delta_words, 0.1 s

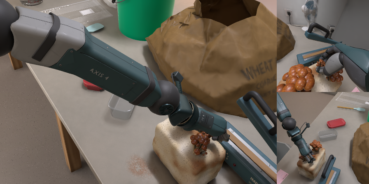R 210 638 527, 15 90 40, 94 0 -34, 25, tips 15 27 124, 21 66 126, 4 68 125. Camera 814, 2 69 73, 100 -3 0

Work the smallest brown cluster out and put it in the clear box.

R right 4 up 26 away 3 tipnear 1 ccw 1 close 15t501507498i500495499m500498499
